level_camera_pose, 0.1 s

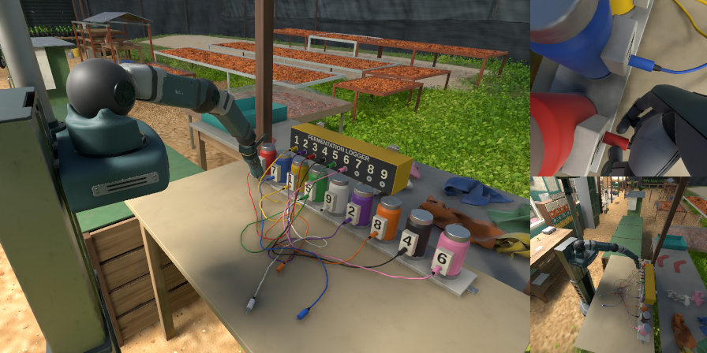R -38 634 1287, -7 57 82, 32 79 -53, 8, tips 15 29 107, 18 62 108, 6 40 65. Base. Camera 1540, 0 46 89, 100 0 0
R491659572493557582532579447008t500500500i500500500m500500500 B500500500

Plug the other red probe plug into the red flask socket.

R490657570493557582532579447023t501491500i498511500m500502507
